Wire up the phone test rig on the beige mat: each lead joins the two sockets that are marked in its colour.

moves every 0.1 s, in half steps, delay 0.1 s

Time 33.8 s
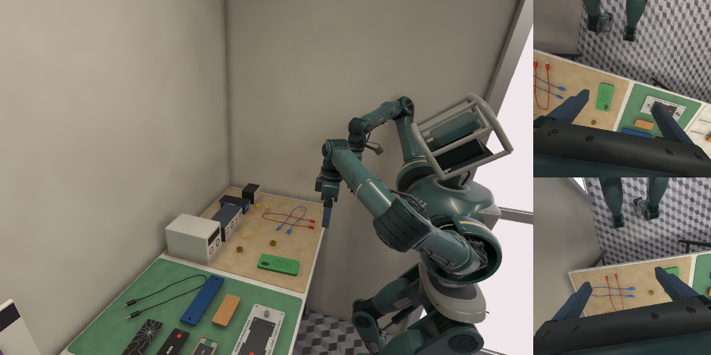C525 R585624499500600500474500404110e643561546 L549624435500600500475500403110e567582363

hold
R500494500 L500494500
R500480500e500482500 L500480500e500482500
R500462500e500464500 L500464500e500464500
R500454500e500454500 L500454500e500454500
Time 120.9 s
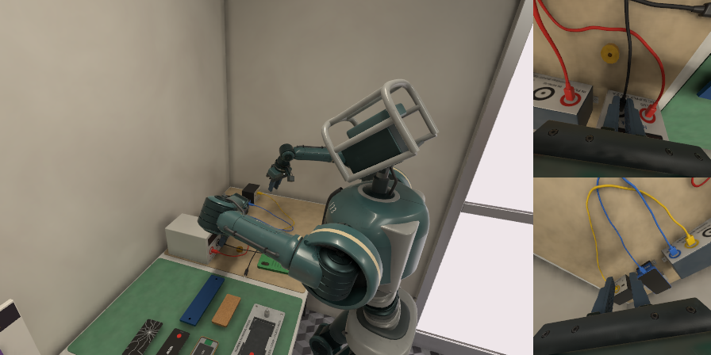C525 R513660546478594526426501433027e600613536 L459686476467594511468500405011e471603402

hold
hold
hold
hold
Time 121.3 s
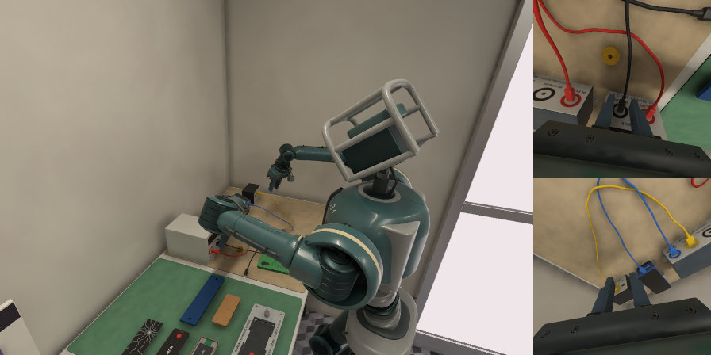C525 R513660546478594526426501433027e600613536 L459686476467594511469500405027e471603402

hold
R493504477500486500500 L510478495501502498500
R484510453499468502500 L522454486499502496500
R477514425499450502500e494500500 L527436465501504492500
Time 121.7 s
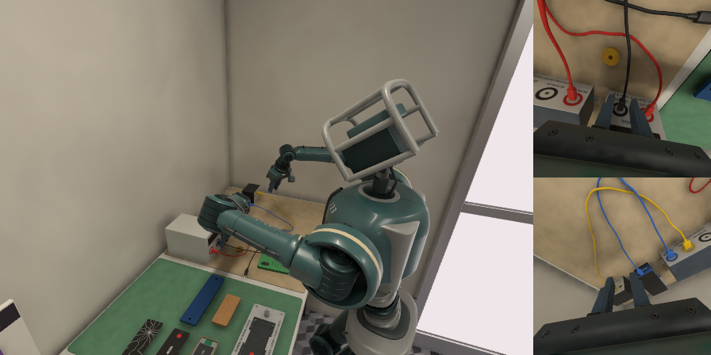C525 R511661541475594523434500425027e600614536 L461681474468594511468501405027e470599400

R471518410502438501500 L527430446501508485500
R467520398502430501500 L524424428501510479500
R469522397500430500500 L523424419502512475500
R471520398500430500500 L523422417503512473500e481466392
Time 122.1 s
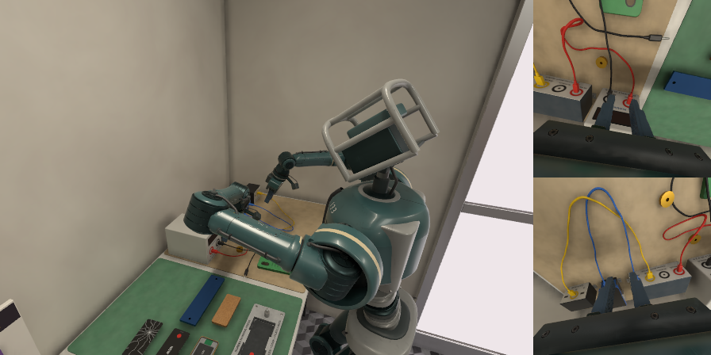C525 R505665521467594509476501403027e596615536 L467666461482597515462507408027e465591382

R472520396500430500500 L524422415501514473500
R470520395500430500500 L524422415498514474500
R472522396498430499500 L524424415498514474500
R474520396498430499500e439512486 L522424415498516474500
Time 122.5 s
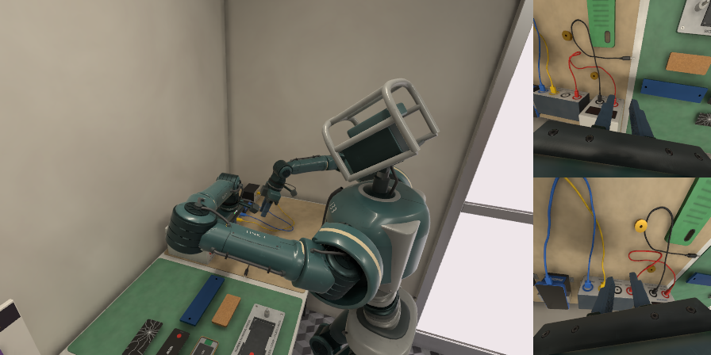C525 R499669498467594491527500404027e586618534 L472649443502599516455515412027e464586360

R475520399499430502500e438510483 L522424415498516474500
R475520399499430502500e430512477 L523424417496516473500
R475520399500430500500e424516470 L523426419496516475500
R475522399500430500500e423514466 L518438432496514480500
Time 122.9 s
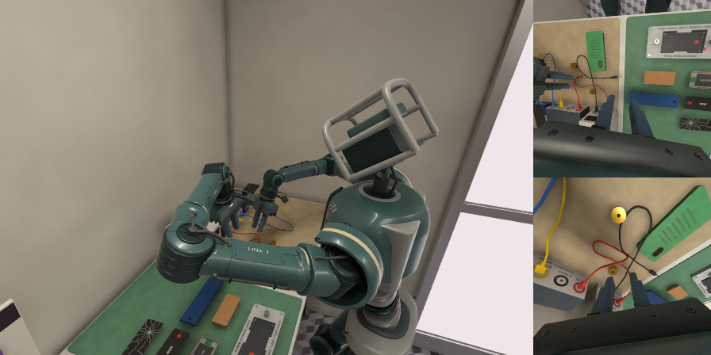C525 R494674477476594476571500430027e571621529 L477633426521597514449523417027e466586344

R478526402500432500500 L513456449497510484500
R479530411499436502500 L507474473
R483536425499444502500 L503492492499502496500
R487538443500456500500 L500500500
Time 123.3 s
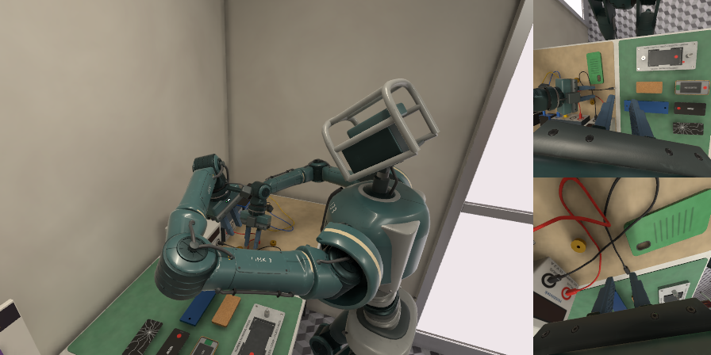C525 R489680458490594467595500469027e556625520 L479627419529595512447526420027e468587339

R491534459500468500500
R495520477500484500500
hold
hold
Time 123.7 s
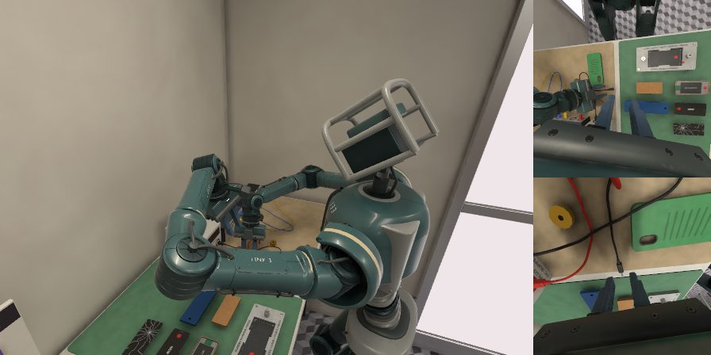C525 R488685452495594466599499484027e551628515 L479627419529595512447527420027e468587339

R499500502499500502500
hold
hold
R497516495
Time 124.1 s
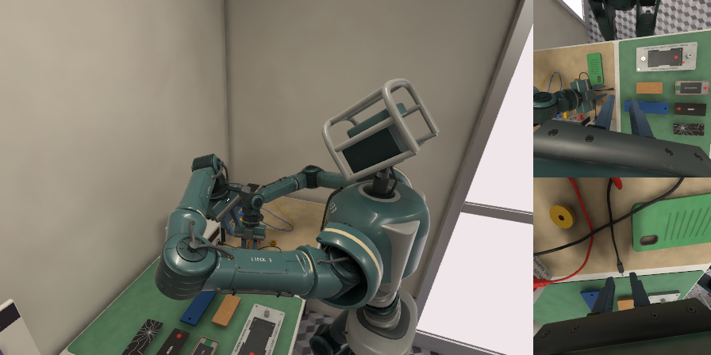C525 R488685452494594466599500484027e551628516 L479627419529595512447527420027e468587339

R495534490500502500500
R493544489500504500500
R493542489
R496536494
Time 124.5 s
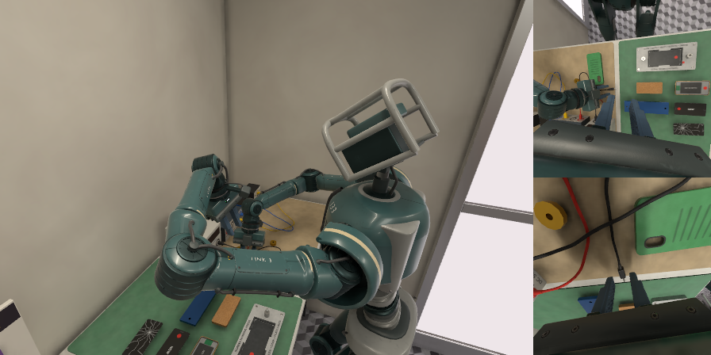C525 R487693450494594466598500482027e550632513 L479627419529595512447527420027e468587339

R501530498
R500522500
R500514500
R500506500
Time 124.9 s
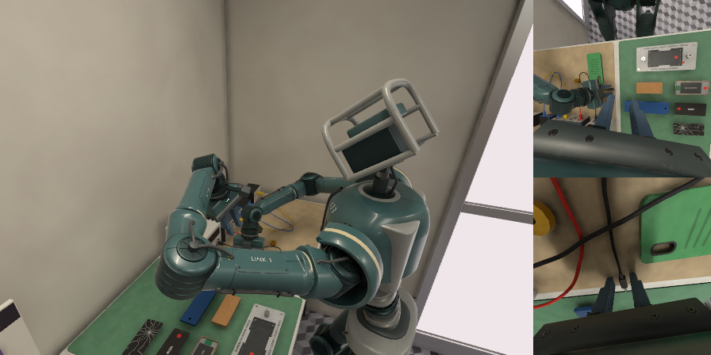C525 R487697450494594466598500482027e550635512 L479627419529595512447527420027e468587339

hold
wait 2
R500502500500502500473
L500500500
R500500500500500500500
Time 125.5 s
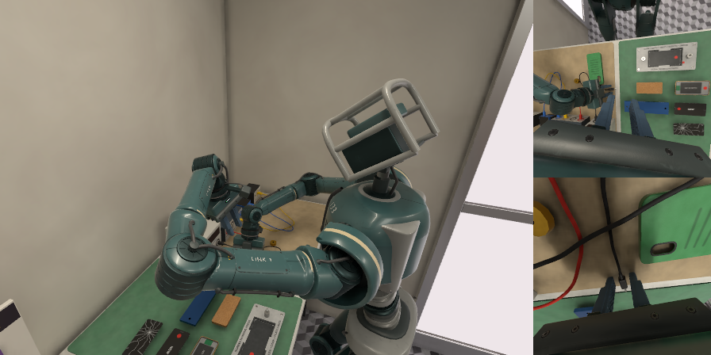C525 R487697450494594466598500481016e550635512 L479627419529595512447527420027e468587339

hold
hold
hold
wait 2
R499476502e496480505
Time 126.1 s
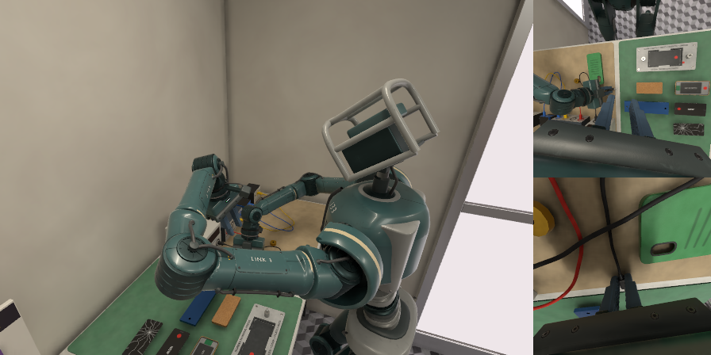C525 R487697450494594466598500482011e550635512 L479627419529595512447527420027e468587339

R499452504500504500500
R498432518500518500500
R499430535500536500500
R494438555500554500500
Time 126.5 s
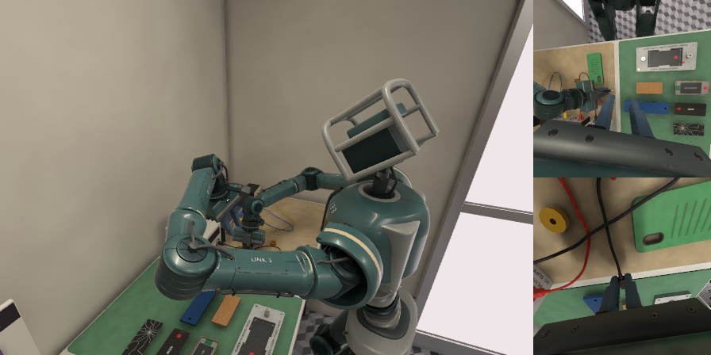C525 R486685454489594467595500469011e553628517 L479627419529595512447527420027e468587339

R495454566501566498500
R495468572499570497500
R494474574500570500500
R494484574500572500500e534480524
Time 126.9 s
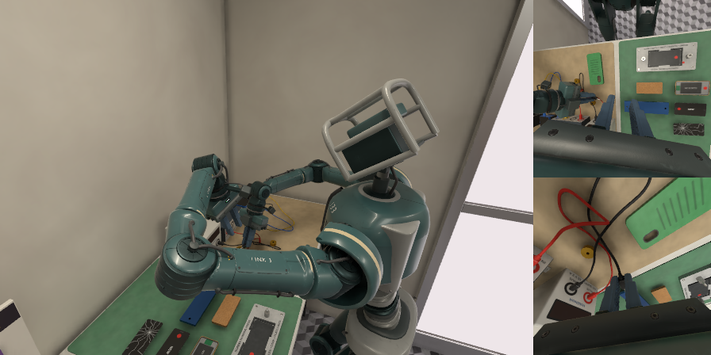C525 R485677468475594476569500427011e561624524 L479627419529595512447527420027e468587339

R497490573500572500500
R497498573500570500500
R498506575501572498500
R495514577498572499500
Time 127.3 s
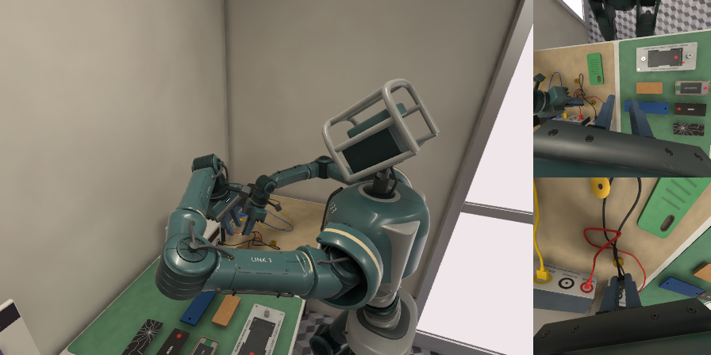C525 R484676484466594492523500403011e567622527 L479627419529595512447527420027e468587339

R494522576498570499500
R489530570500562500500
R483536562500552500500e495508496
R482540549500536500500
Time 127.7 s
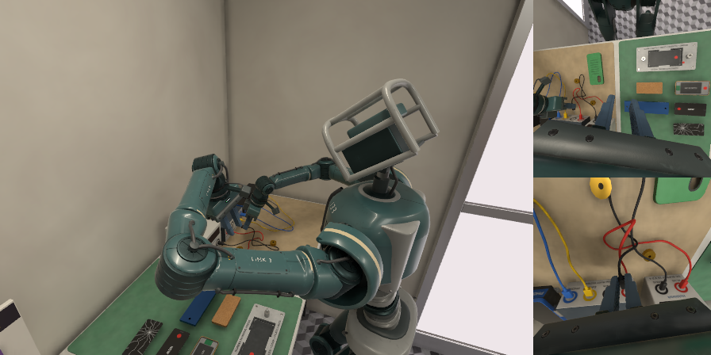C525 R482682499466594507478499403011e568624527 L479627419529595512447527420027e468587339

R482534534500524500500
R488520517
R496506505
hold
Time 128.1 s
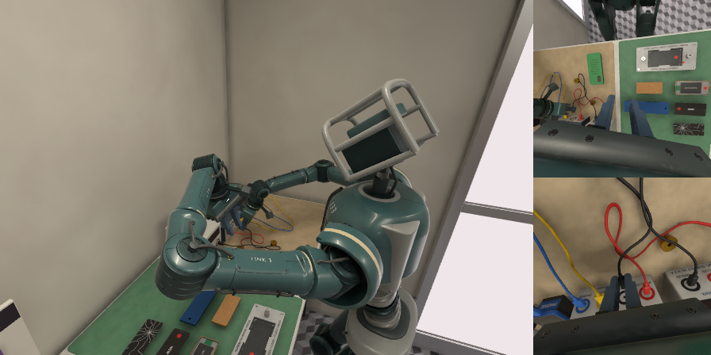C525 R479687503467594511467499405011e566626526 L479627419529595512447527420027e468587339

hold
hold
R491500509502502501500
R482500517
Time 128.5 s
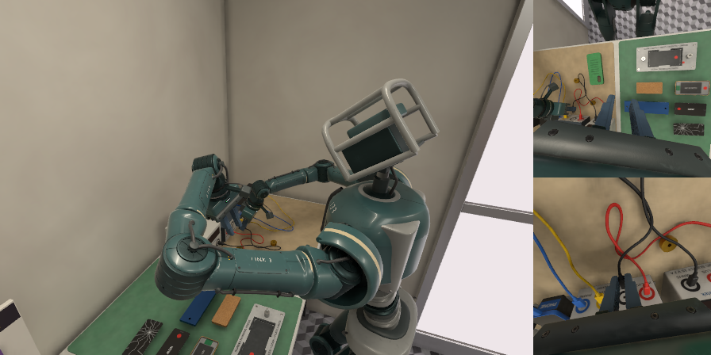C525 R479687503467594511467500405011e566626526 L479627419529595512447527420027e468587339

R480500515
R485500508
R485500506
R486500504
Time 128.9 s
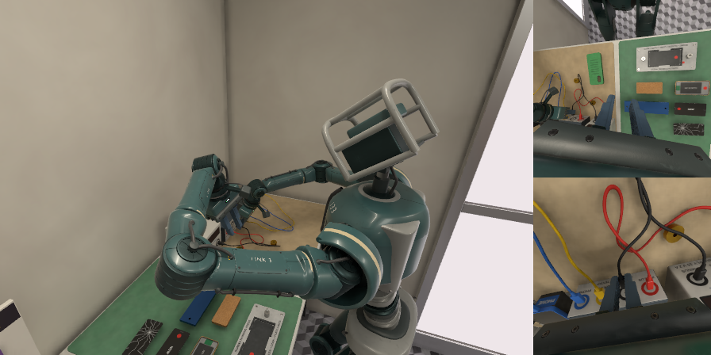C525 R475687506467594512467500406011e564626525 L479627419529595512447527420027e468587339

R486500504
R484500505
R481500506
R481500506
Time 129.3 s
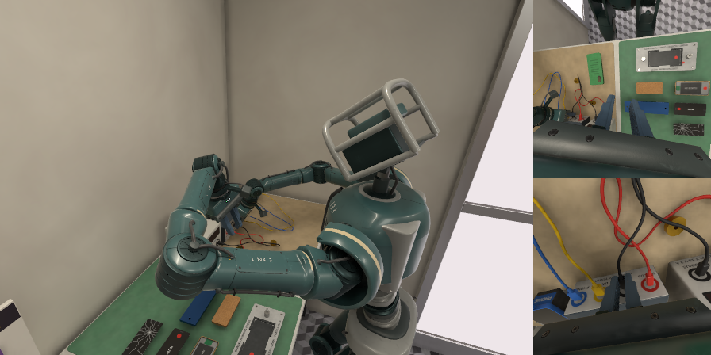C525 R473687507467594512467500406011e562626524 L479627419529595512447527420027e468587339

R479502506503500505500
R477502507
R481502506
hold
